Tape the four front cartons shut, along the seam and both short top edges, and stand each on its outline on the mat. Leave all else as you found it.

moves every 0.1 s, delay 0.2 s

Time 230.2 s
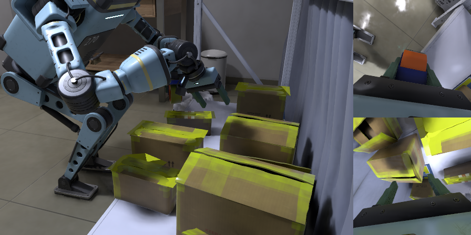C523 R532586474552583521423536553080e434564438 L493620608498599512599500511058e471567673

R518483456493497496500 L470508527506498501500
R511489473496498497500 L481505517
R503496491 L494501506500499500500
hold
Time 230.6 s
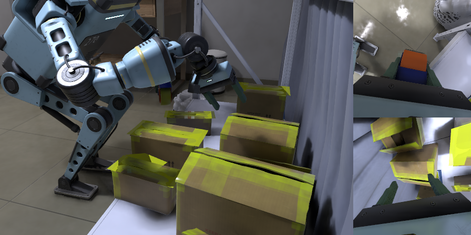C523 R540579454556581516422545544080e436556434 L480624620497598522599500514058e464563682

L501499499500500500500
hold
hold
hold
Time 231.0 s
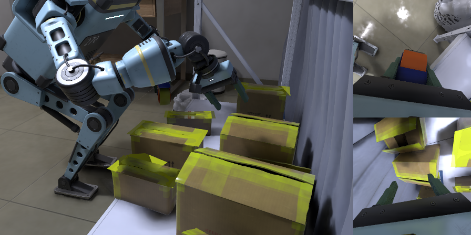C523 R540578454556581516422545544080e436556433 L480624620497597522599500514058e463562683

B501503501
B502508503
L500500500 B503513506
B504517508
B505521509
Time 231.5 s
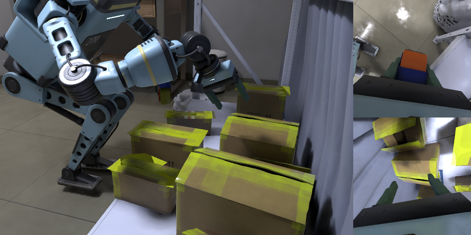C523 R541579457556581516422545543080e437556435 L481624623497597522599500515058e463562684

B507525511
B508529513
B508532514
B508534514
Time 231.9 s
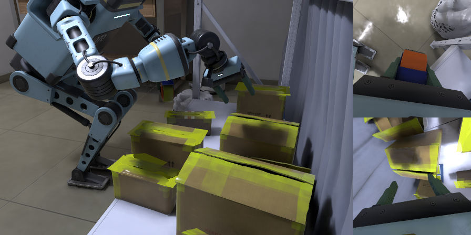C523 R550579471556581518421545541080e445556445 L484624635496597522598500518058e464562695

B508536515
B509536516
B509536516
B509536516
